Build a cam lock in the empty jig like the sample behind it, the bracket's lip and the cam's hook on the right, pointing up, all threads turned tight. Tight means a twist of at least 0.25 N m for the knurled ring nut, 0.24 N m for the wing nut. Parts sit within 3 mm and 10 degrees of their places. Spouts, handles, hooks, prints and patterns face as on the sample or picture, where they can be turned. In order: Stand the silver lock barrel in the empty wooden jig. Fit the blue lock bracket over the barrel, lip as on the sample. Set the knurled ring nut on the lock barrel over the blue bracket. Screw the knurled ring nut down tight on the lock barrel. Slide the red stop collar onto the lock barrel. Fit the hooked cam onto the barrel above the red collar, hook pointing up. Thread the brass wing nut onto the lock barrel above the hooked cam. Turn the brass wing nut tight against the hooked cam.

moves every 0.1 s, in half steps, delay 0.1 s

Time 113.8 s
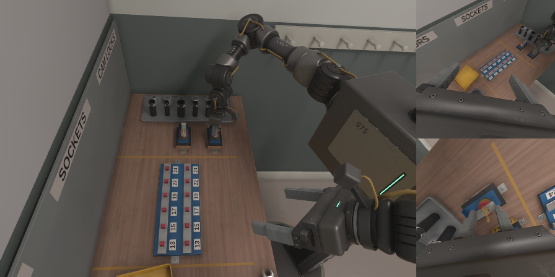C549 R523713448500600500469500405041e550617494 L534605304434562541568526569110e598579220

R502500501500374500500e497496501
R502500501500370500500
R500498500500370500500
R501500498500370500500
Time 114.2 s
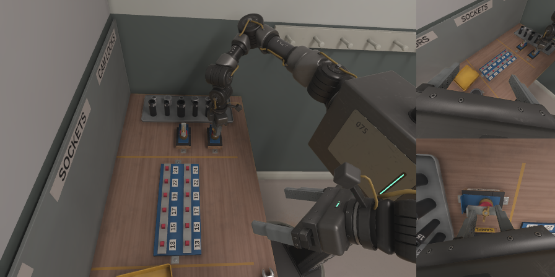C549 R523713448500600500541500409041e550616494 L534605304434562541568526569110e598579220

R500500500500372500500
R500500500500372500500
R500500500500370500500
R500500500500370500500e497496501
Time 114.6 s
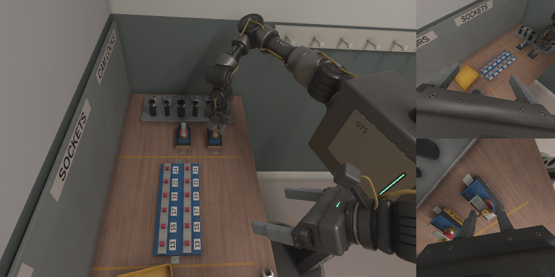C549 R523713448500600500595500469041e550617494 L534605304434562541568526569110e598579220

R500500500500370500500
R500498500500370500500
R501498498500370500500
R501498498500370500500
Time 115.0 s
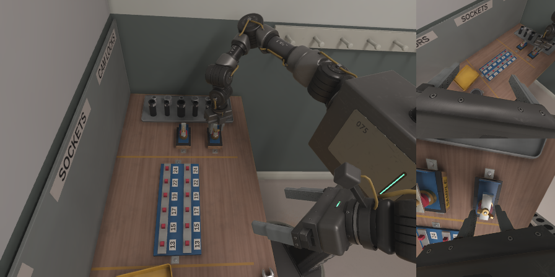C549 R523713448500600500587500550041e550616494 L534605304434562541568526569110e598579220

R500500500500372500500
R500500500500372500500e497496501
R500500500500372500500
R500500500500370500500
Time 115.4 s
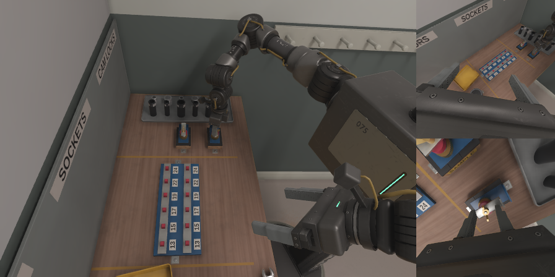C549 R523713448500600500521500598041e550617494 L534605304434562541568526569110e598579220

R500500500500370500500
R500500500500370500500
R500500500500372500500
R500500500500372500500
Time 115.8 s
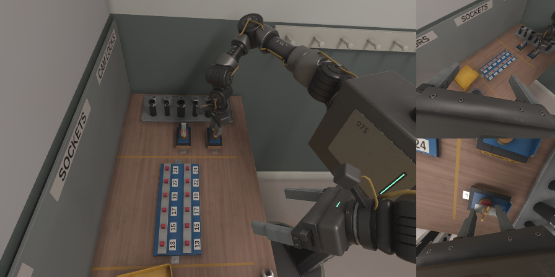C549 R523713448500600500442500581041e550617494 L534605304434562541568526569110e598579220

R500498500500372500500e497494501
R502500501500370500500
R500498500500372500500
R500500500500372500500
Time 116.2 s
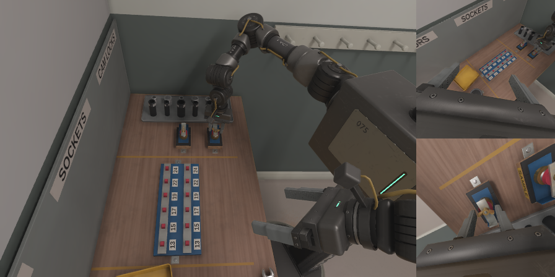C549 R523713448500600500401500511041e550616494 L534605304434562541568526569110e598578220

R500500500501370498500
R500500500501396498500
R501500498500440500500
hold
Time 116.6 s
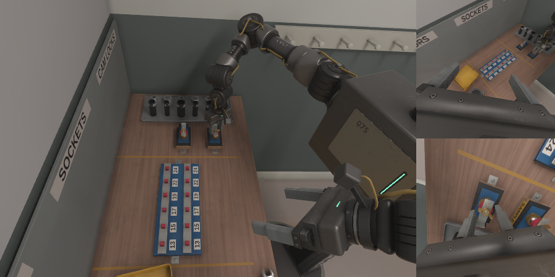C549 R523713448500600501422500437041e550616494 L534605304434562541568526569110e598578220

hold
R500500500500502500468
hold
hold
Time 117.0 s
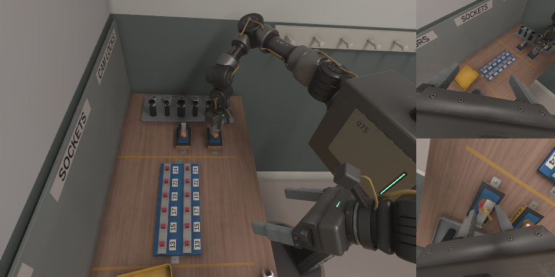C549 R523713447500600500428500430037e550616494 L534605304434562541568526569110e598578220

hold
R500498500500500500494
hold
R500498500500524500500
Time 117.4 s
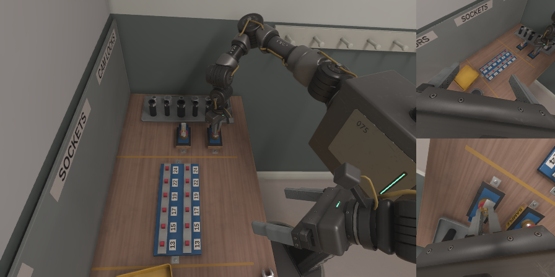C549 R523713448500600500428500431013e550616494 L534605304434562541568526569110e598578220

R500498500500568500504
R502500501500606500500
R502500501500624500500e498496499 Le502500501
R502500501500626500500
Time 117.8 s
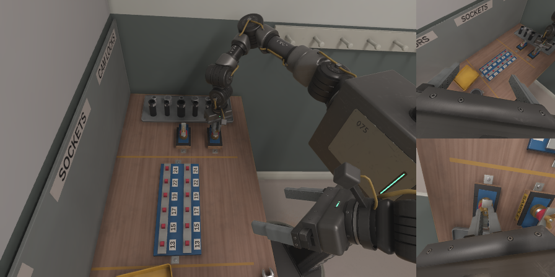C549 R523713448500600500405500470013e550617494 L534605304434562541568526569110e598578220

R500500500500628500500
R500500500500628500500
R502500501500628500500
R502500501500628500500
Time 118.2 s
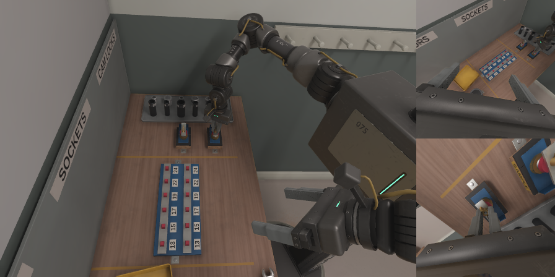C549 R523713448500600500413500549013e550616494 L534605304434562541568526569110e598578220

R503500499500628500500
R503500499500626500500
R503500499500628500500e496496499
R500500500500628500500
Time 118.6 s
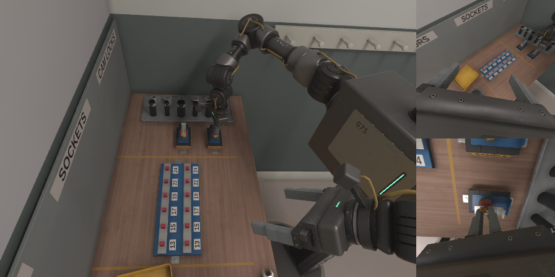C549 R523713448500600500477500597013e550617494 L534605304434562541568526569110e598578220

R500500500500628500500
R500500500500628500500
R500500500500628500500
R500500500500628500500
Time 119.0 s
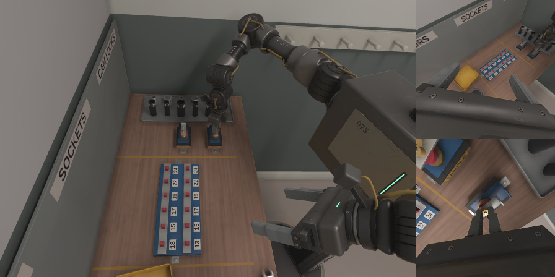C549 R523713448500600500556500583013e550616494 L534605304434562541568526569110e598578220

R500500500500626500500
R501500498500626500500
R501500498500628500500e496496499
R501500498500628500500
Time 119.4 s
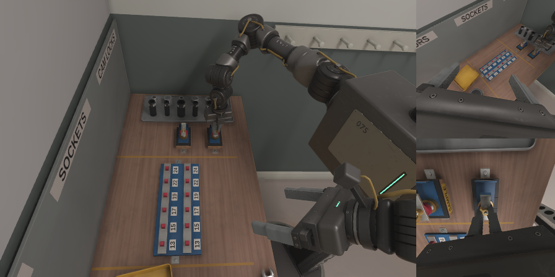C549 R523713448500600500599500516013e550617494 L534605304434562541568526569110e598578220

R501500498500628500500
R500500500500620500500
R500500500500602500500
R500500500500586500500
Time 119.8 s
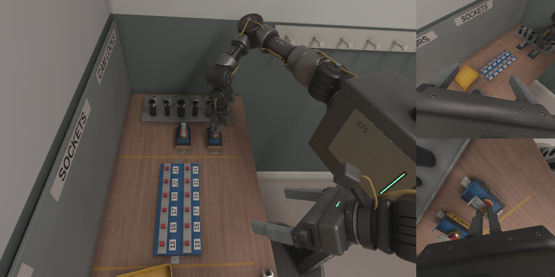C549 R523713448500600500581500441013e550617494 L534605304434562541568526569110e598578220

R500500500500580500500
R500500500500580500500
R500500500500580500500
R500500500500566500500
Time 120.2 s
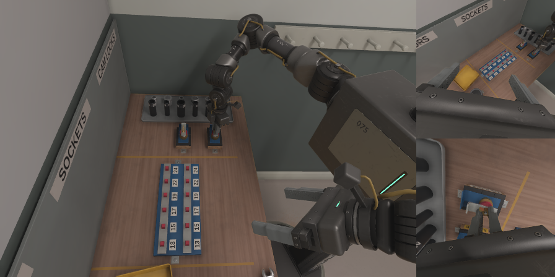C549 R523713448500600500544500410014e550617494 L534605304434562541568526569110e598578220

R500500500500542500500
R500500500500520500490
hold
hold
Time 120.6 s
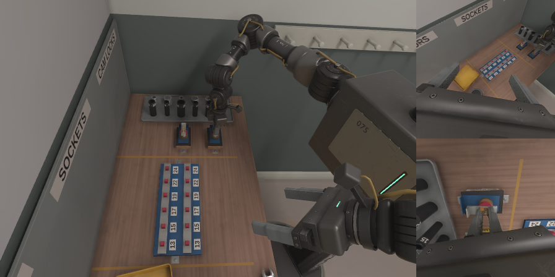C549 R523713448500600500524500403014e550617494 L534605304434562541568526569110e598578220

hold
hold
R502500501500506500522
hold
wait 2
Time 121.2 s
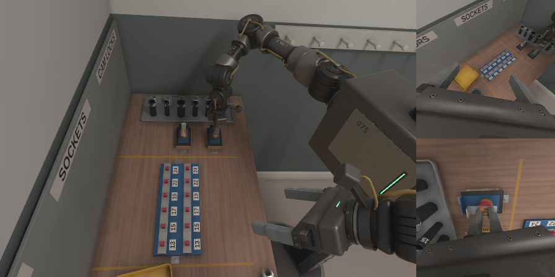C549 R523713448500600500523500403022e550617494 L534605304434562541568526569110e598578220

hold
hold
R500492500
R500478500
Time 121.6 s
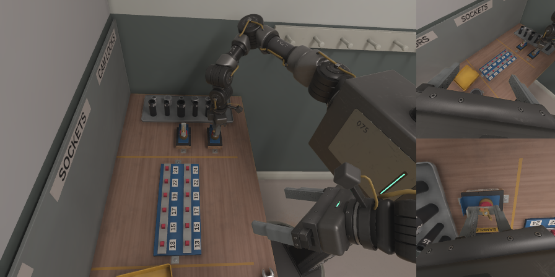C549 R523713448500600500521500402036e550617494 L534605304434562541568526569110e598578220

R499454497
R499426497
R500414500
R502424501
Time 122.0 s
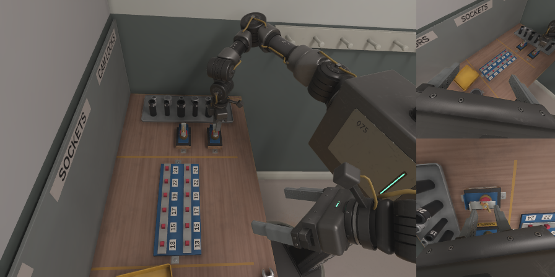C549 R523703448500600500521500402036e552616495 L534605304434562541568526569110e598578220

R502446501
R500468500e502484501 Le499500502
R498484499e500484500
R498492499
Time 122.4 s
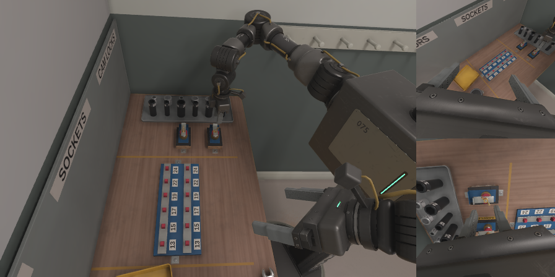C549 R523694448500600500521500402036e554613496 L534605304434562541568526569110e598578220

hold
hold
hold
hold
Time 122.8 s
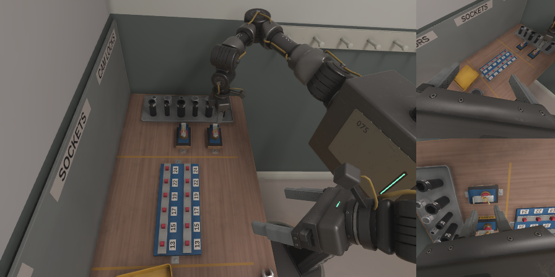C549 R523693448500600500521500402036e554612496 L534605304434562541568526569110e598578220

hold
hold
hold
hold
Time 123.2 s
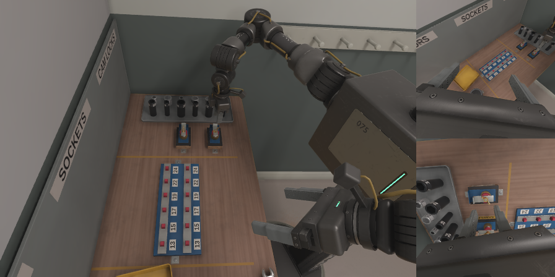C549 R523693448500600500521500402036e554612496 L534605304434562541568526569110e598578220

hold
hold
hold
hold
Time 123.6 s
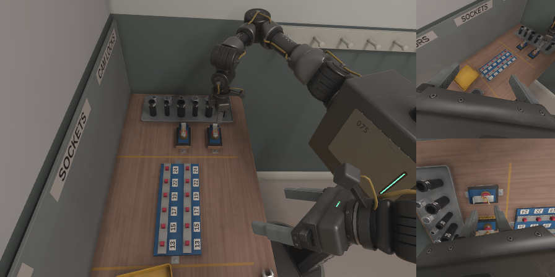C549 R523693448500600500521500402036e554612496 L534605304434562541568526569110e598578220

done
